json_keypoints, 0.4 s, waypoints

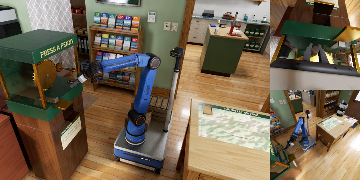R 551 -540 123, 0 -76 -64, 100 0 1, 26. Camera 1627 255 852, -83 -22 -51, -29 96 5
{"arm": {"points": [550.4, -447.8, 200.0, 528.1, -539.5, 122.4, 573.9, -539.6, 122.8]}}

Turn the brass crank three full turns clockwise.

{"arm": {"points": [556.2, -447.6, 304.7, 539.1, -539.6, 227.5, 575.4, -539.4, 227.7]}}
